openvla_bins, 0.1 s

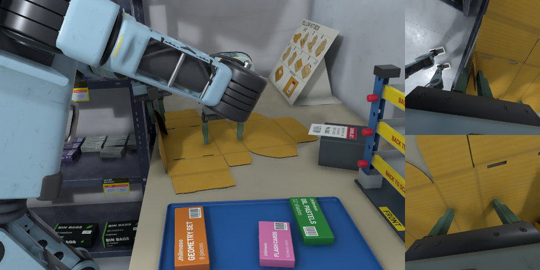R 60 7 1069, 2 86 51, -98 11 -16, 90. L -139 -52 1135, 14 90 42, 97 -21 12, 20. Base. Camera 454, -5 -92 -40

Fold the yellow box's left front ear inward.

128 130 129 128 128 128 209 131 127 129 128 129 128 93 128 128 128
